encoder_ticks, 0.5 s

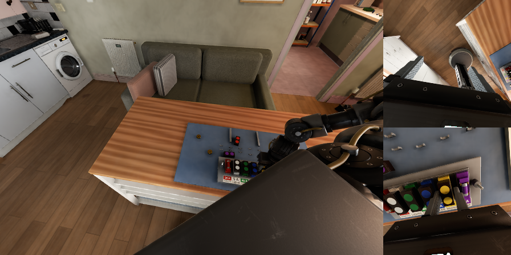R joints 56 90 -108 126 -44 -28 -27, 204 -494 69, 0 0 -100, -62 -79 0, 32. L joints -20 147 26 92 -79 51 122, 464 431 568, 0 0 -100, 0 -100 0, 110. Torso joints 868. Base. Head -29 50. Camera 118 -38 740, 57 -31 -76, -48 -88 0
2684,3067,823,3482,1545,1730,1739,32,1816,3719,2348,3099,1147,2632,3435,110,868,0,0,2048,1723,2615

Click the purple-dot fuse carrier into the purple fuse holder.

2728,3100,886,3543,1424,1757,1807,32,1816,3718,2348,3100,1148,2631,3435,110,869,0,0,2048,1723,2615
